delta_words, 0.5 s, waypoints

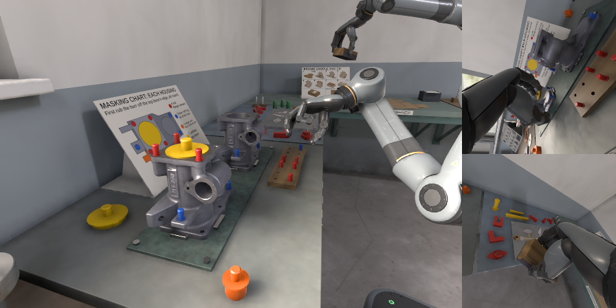R 469 -12 1146, 1 100 0, -54 0 84, 42, tips 16 15 124, 26 73 125, 6 73 124, -15 73 121. L 198 210 683, -45 80 -40, 86 27 -44, 52, tips 17 -15 124, 27 -84 125, 6 -83 125, -13 -40 66. Base. Camera 367, -1 36 93, 100 2 0

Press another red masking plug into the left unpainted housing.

R up 1 near 1 close 15t504535491i497481495m501490497r502495499 L right 1 down 26 near 38 tipaway 16 ccw 1 tipright 13 close 28t500488500i498517500m500516500r500500500 B500500500
